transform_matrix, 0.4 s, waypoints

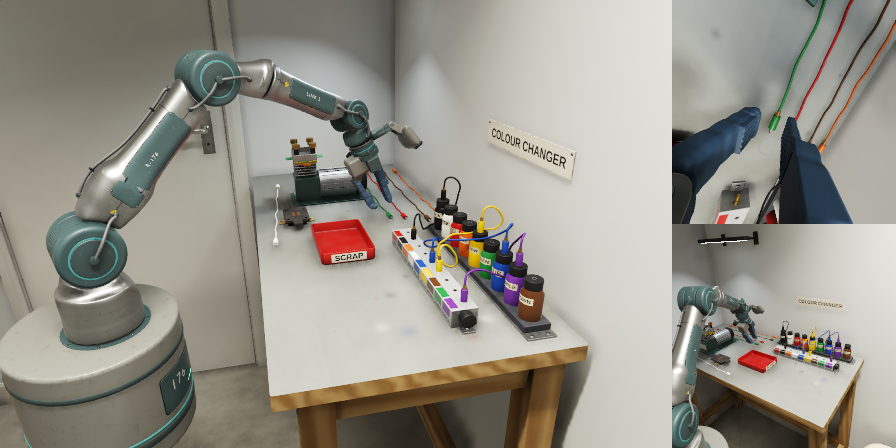R 619 439 52, 37 9 -92, 86 33 38, 30. Base. Camera 577 -801 506, -7 92 -39, 100 6 -4
matrix: -0.342 0.864 0.368 0.619 0.939 0.331 0.094 0.439 -0.040 0.378 -0.925 0.052; gripper: 0.030
base: 0.000 0.000 0.000

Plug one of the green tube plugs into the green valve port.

matrix: -0.276 0.892 0.359 0.620 0.961 0.255 0.105 0.440 0.002 0.374 -0.928 0.046
